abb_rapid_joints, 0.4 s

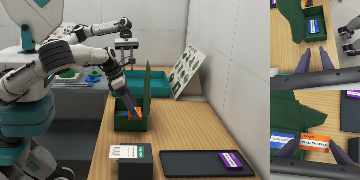R joints 127 34 -114 112 -90 71 78, 514 -137 115, 47 -2 -88, -3 -100 1, 99. L joints 123 55 -106 82 -45 85 -63, 499 233 200, 5 -55 -84, -100 -1 -6, 31. Torso joints 238. Camera 431 -1148 564, 7 94 -33, 100 -7 3
T_ROB_R: MoveAbsJ [127.0,34.0,-114.4,111.9,-90.2,70.6,77.8], vmax, fine, tool0;
T_ROB_R: g_MoveTo 98.6;
T_ROB_L: MoveAbsJ [122.7,55.0,-106.3,81.6,-45.2,85.1,-62.7], vmax, fine, tool0;
T_ROB_L: g_MoveTo 31.4;
Set_torso [237.8];

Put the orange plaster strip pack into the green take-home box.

T_ROB_R: MoveAbsJ [125.0,17.1,-111.4,103.1,-87.6,70.6,85.7], vmax, fine, tool0;
T_ROB_R: g_MoveTo 96.2;
T_ROB_L: MoveAbsJ [122.7,55.0,-106.3,81.5,-45.2,85.2,-62.7], vmax, fine, tool0;
Set_torso [236.9];
